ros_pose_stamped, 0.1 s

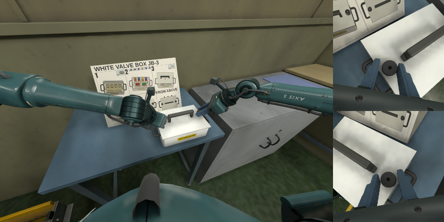R 488 -218 93, 36 51 -78, 81 -58 -1, 33. L 453 -22 93, 52 -35 -78, -57 -82 -1, 33. Base. Head -7 41. Camera 113 -10 446, 75 -9 -66, -12 -99 0
right_pose: {position: {x: 0.4885, y: -0.2178, z: 0.0934}, orientation: {x: -0.840, y: -0.429, z: -0.295, w: 0.154}}
right_gripper: {position: 0.0333}
left_pose: {position: {x: 0.4530, y: -0.0224, z: 0.0929}, orientation: {x: 0.901, y: -0.283, z: 0.316, w: 0.093}}
left_gripper: {position: 0.0328}
base: {forward: 0.0000, left: 0.0000, turn_left: 0.000}
head: {pan: -0.121, tilt: 0.720}

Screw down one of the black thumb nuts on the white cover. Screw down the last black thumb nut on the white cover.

right_pose: {position: {x: 0.4896, y: -0.2189, z: 0.0969}, orientation: {x: -0.863, y: -0.455, z: -0.195, w: 0.103}}
left_pose: {position: {x: 0.4539, y: -0.0238, z: 0.0954}, orientation: {x: 0.937, y: -0.276, z: 0.205, w: 0.057}}
base: {forward: 0.0002, left: 0.0000, turn_left: 0.000}
head: {pan: -0.123, tilt: 0.720}
